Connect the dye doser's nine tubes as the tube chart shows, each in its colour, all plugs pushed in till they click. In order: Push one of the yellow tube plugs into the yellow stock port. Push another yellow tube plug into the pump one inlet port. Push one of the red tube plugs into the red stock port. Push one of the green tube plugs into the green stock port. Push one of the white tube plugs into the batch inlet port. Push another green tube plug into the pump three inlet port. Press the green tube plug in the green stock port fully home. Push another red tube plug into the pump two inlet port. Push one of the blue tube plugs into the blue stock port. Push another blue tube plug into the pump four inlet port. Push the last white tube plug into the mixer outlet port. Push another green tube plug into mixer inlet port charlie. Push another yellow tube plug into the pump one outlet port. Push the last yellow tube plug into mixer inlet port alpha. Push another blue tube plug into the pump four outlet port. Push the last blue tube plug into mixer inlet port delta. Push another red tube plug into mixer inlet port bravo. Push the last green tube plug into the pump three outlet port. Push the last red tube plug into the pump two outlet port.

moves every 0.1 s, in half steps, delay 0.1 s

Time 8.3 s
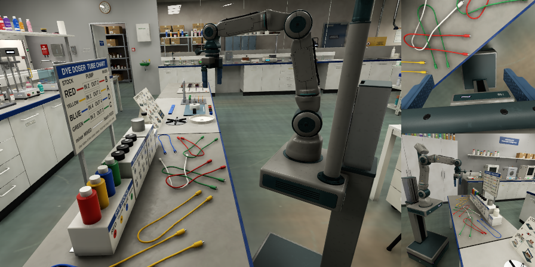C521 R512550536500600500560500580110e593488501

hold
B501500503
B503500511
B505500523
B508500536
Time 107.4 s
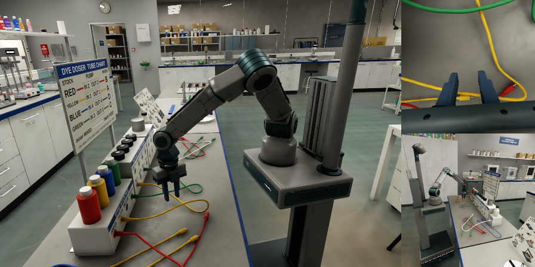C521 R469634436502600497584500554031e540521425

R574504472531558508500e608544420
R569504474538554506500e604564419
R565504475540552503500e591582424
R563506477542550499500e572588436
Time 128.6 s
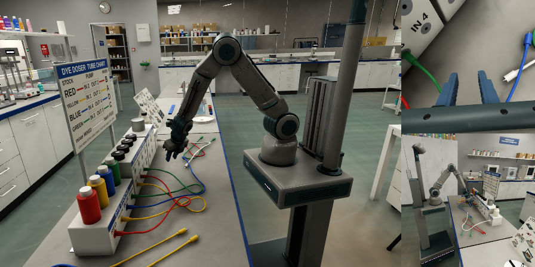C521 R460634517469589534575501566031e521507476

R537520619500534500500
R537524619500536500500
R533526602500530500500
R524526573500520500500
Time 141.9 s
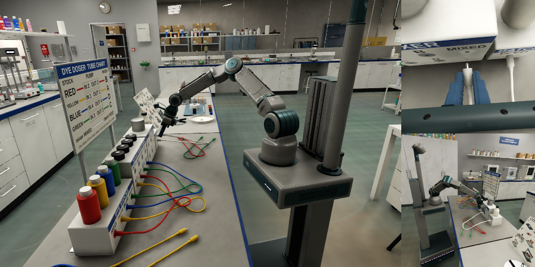C521 R438625572455589500500500600014e542533559

R479502504
R473502503
R476502499
R480498500
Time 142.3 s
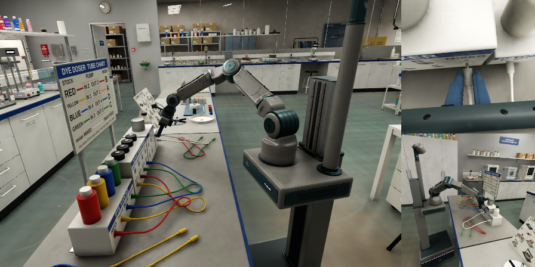C521 R434626572455589499500501600014e539536559

R482498500
R476500499
R472500501502502502500
R472500501
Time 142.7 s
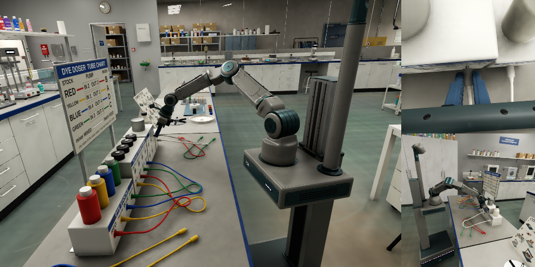C521 R432625572456590499500501600014e537537559

R482500502
R492500499
R502500500
R504500500
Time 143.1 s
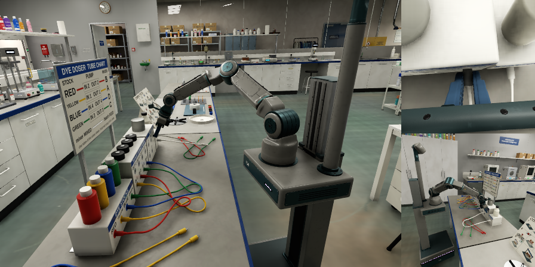C521 R431626572456590500500500600014e536537558

hold
hold
R502500498500500500514
hold
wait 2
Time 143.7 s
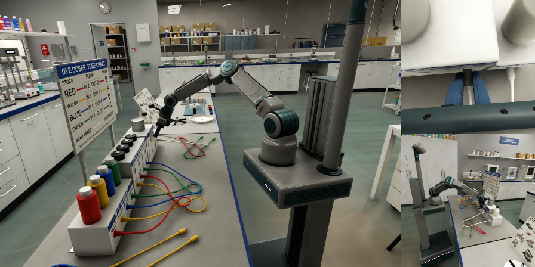C521 R431626572454589501501500600014e536536558

hold
hold
R502496500
R504478500
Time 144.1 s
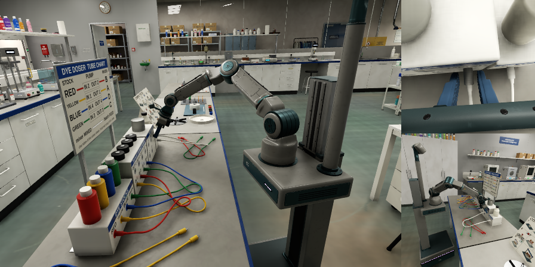C521 R431626572455589500501500600028e537536558

R508462501
R519464506500506500500e522478499
R535480514498516500503
R557496531498536500500
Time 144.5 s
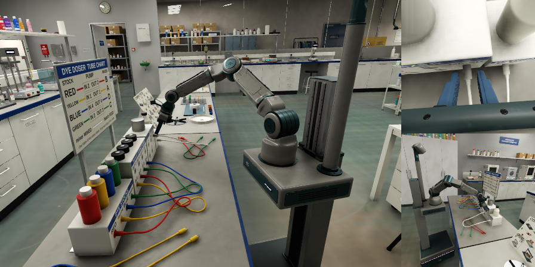C521 R434620573455589502503500600028e539533558

R580506543500554500500
R593514549500564500500
R595518551500566500500
R593522553500566500500
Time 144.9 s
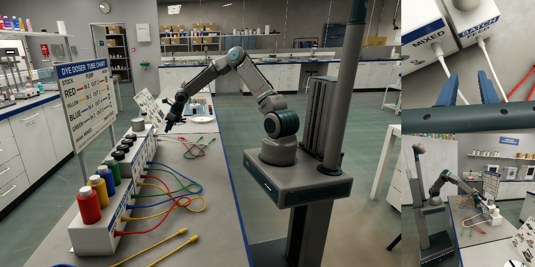C521 R450621581458589518540501592031e544521550

R593522553500564500500
R593520553500566500500e476474449
R594520555500566498500
R593522553500566498500
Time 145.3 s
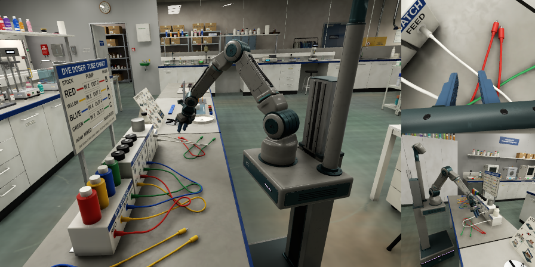C521 R469626592470589534576501564031e541512539

R593524551500566500500
R593524553500566500500
R593524553500566498500
R593526553500566498500
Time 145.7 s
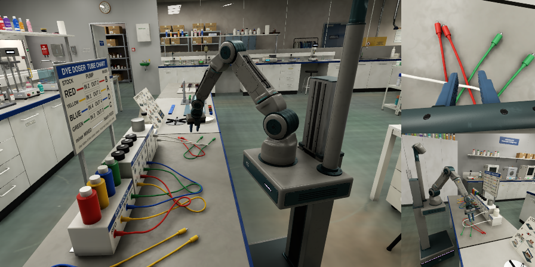C521 R488630603489589544597501524031e535512533

R591528551500566500500e480524514
R593530551500566500500e485530526
R591530551500564500500e488532531
R576532541500554498500e488534531
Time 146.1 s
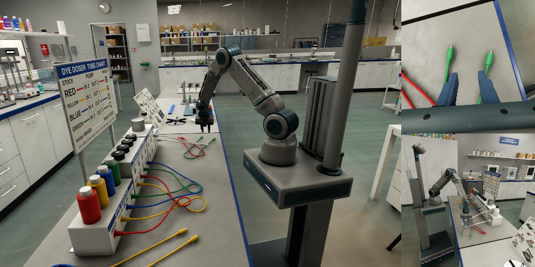C521 R507636613510589544597501477031e530517535

R557530531500540498500
R534522520500524500500
R517512508
R504504500
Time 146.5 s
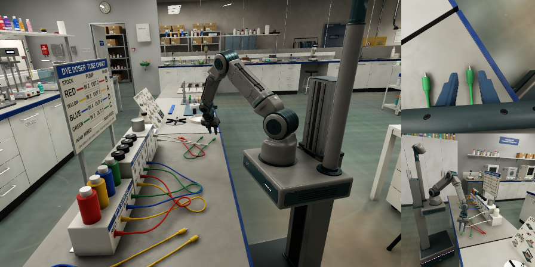C521 R518642619521589540588500453031e529523541

hold
hold
hold
R498516500
R498532498500502500500
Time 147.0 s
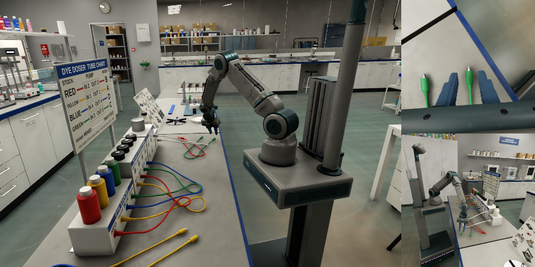C521 R518642618521589540589500454031e529523541

R500550498
R500554498
R502538500
R500516500
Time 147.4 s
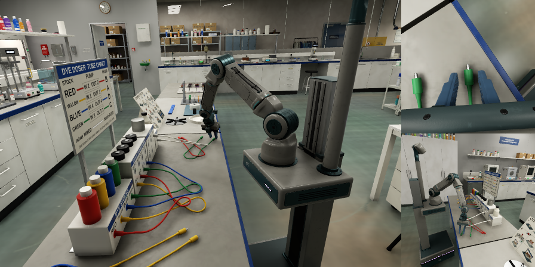C521 R518650618521589540588500453031e525529543

hold
R500502500500500500469
hold
hold
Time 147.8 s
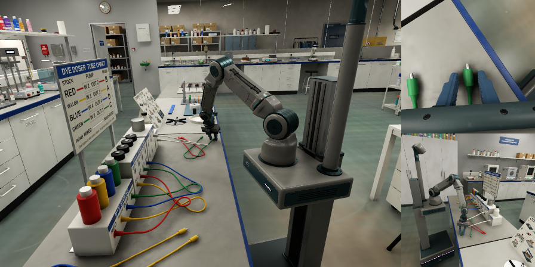C521 R518652618522589540588500453017e524530543

hold
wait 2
R502478496500496500500
R505452493500490500500
R514416483500478500500
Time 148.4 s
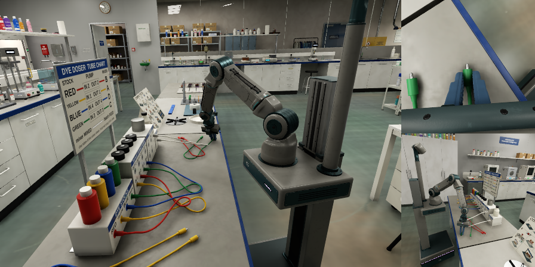C521 R518651618521589540588500453014e524529543

R521394474500466500500
R526382469500458500500e592396450
R526384463500456500500e604404449
R522396452500458500500e601416443
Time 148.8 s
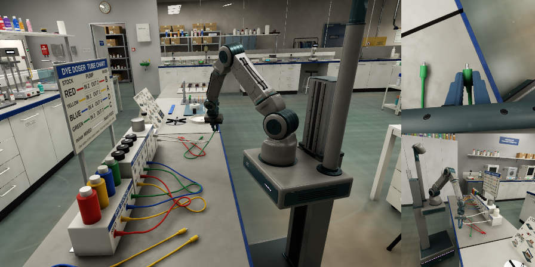C521 R521632613512589544596500473014e537512535

R511408437500460500500e592428434
R495424419500460498500
R483438403498458498500
R470458390498458500500
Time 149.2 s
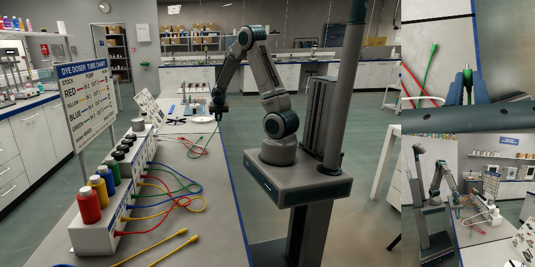C521 R523612601499589546600500502014e555497521

R463472383498456500500
R453486378500454500500
R447494379500454500500
R443500381498454500500
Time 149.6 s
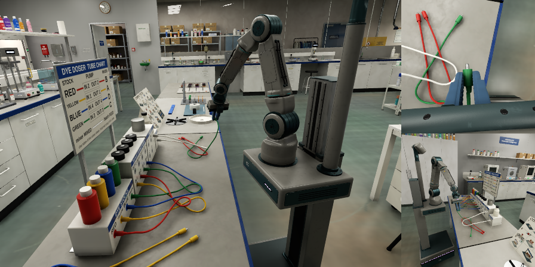C521 R516605578485589543594500533014e565490506

R438504386498454500500
R433512400498458500500
R427520417498460500500
R418534444498462500500
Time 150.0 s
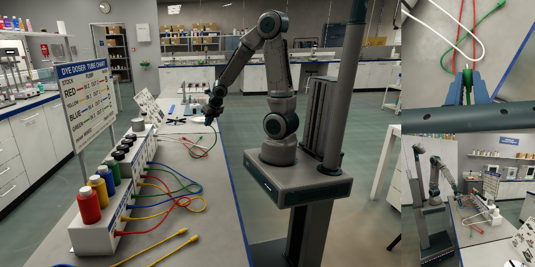C521 R504606556472589536579500561014e567488498

R407542465500462500500
R396552476500460500500
R388554477500456500500
R386556479500454502500
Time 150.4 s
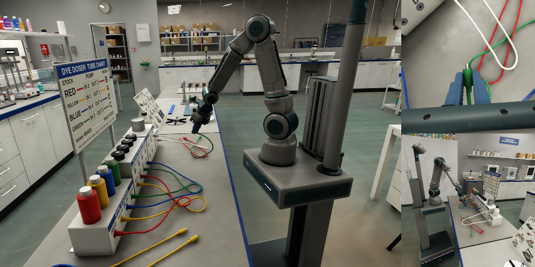C521 R485614547464589527560499580014e555492505

R387556483500454502500
R387560483500454502500e433566591
R389562483500456500500
R393568484500456500500
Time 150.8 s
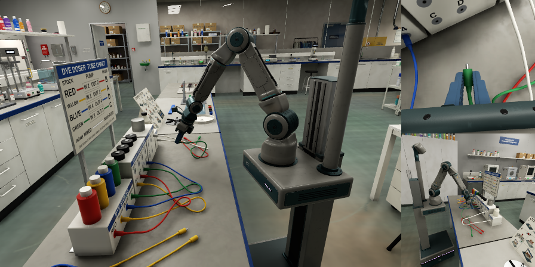C521 R462626543457589514531500595014e539503521

R401570487500458502500
R417560491500468502500
R434540497500482502500
R462518498500492502500
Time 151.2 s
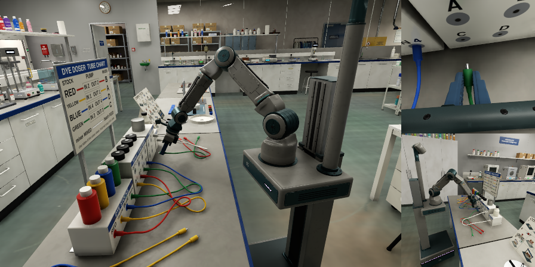C521 R442639540455589501504500600014e528522539

hold
R500498502
hold
hold
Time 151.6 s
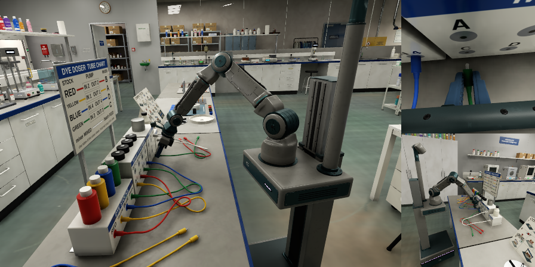C521 R437642539454589500500500600014e526526542

hold
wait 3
R490500501
R478500501
R474500501
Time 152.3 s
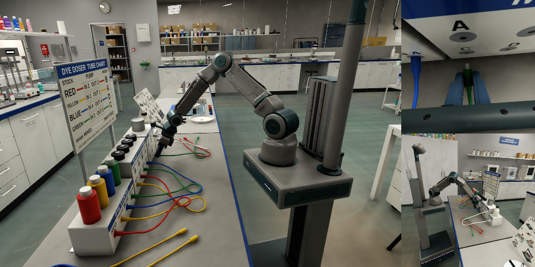C521 R437642539454589500500500600014e526527542

R478500500
R480500498
R480500500
R476500501500498500500
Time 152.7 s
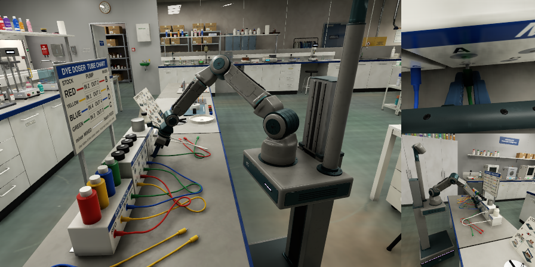C521 R433642539455589500500500600014e524530543

R472500501
R472500501
hold
R490500501
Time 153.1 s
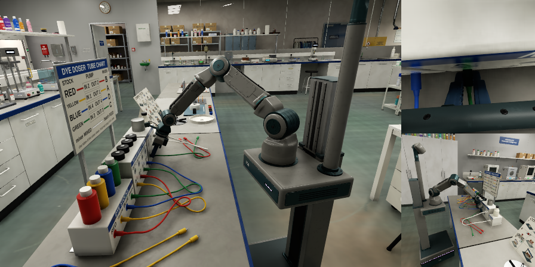C521 R431642540457590499499501600014e523532544

R500500500
R502500500
R502500500
hold
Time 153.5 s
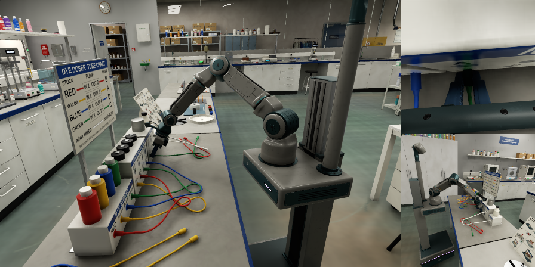C521 R431642540455589499499500600014e523531543

hold
R502500498500500500514
hold
hold
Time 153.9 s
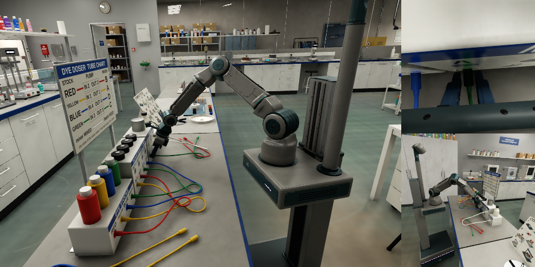C521 R431642539455589499499500600028e523531543

hold
R500488502
R504468500
R511460493500504500500
R519468478500512500503e508458467
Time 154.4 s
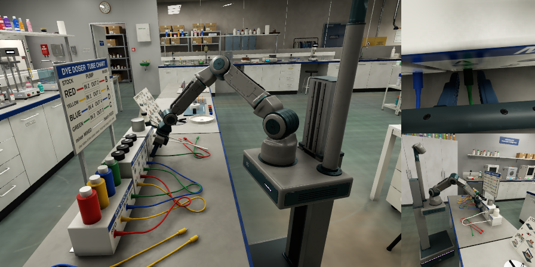C521 R431639539455589499499500600028e525529543

R523482456500522500500e488446426
R527490441500532500500e473436382
R528492429500540500500e467438351
R529494425500544500500e468450339
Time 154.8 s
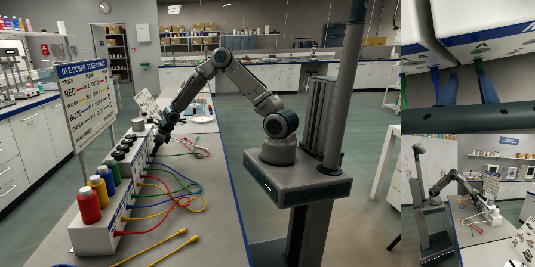C521 R436635532455589506513500599031e523519530

R529496425500546500500e476464342
R529496425500546500500e484478353
R532498415500550500500
R535498401500558500500
